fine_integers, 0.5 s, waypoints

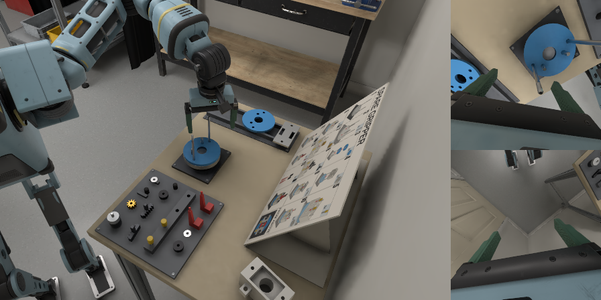R 428 -55 1186, 0 0 -100, 0 100 0, 110. L 197 611 931, 0 0 -100, -32 -95 0, 110. Base. Camera 784 299 1554, -58 35 -74, 50 87 3
42825,-5479,118607,13,31412,29,11000,19671,61081,93074,30982,-5149,-12,11000,0,0,0

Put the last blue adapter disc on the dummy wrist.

42856,-5446,118611,14,31414,17,11000,17764,73097,92200,30982,-5149,-12,11000,-7,18,0
